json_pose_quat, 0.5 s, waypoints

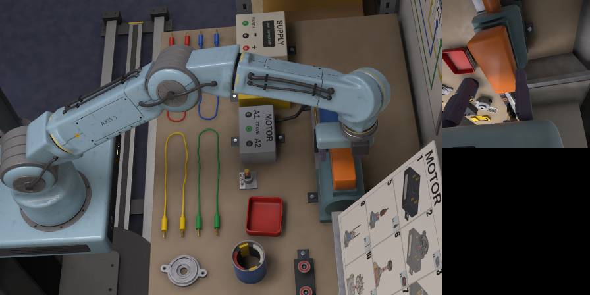R 729 -38 178, 0 -1 -100, 100 0 0, 60. Camera 606 -789 1434, -10 53 -84, 99 0 -11
{"arm": {"position": [0.729, -0.038, 0.178], "rotation": [0.004, 0.706, 0.708, -0.002], "gripper": 0.060}}

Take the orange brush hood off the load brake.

{"arm": {"position": [0.724, -0.038, 0.141], "rotation": [0.004, 0.705, 0.709, -0.002], "gripper": 0.054}}
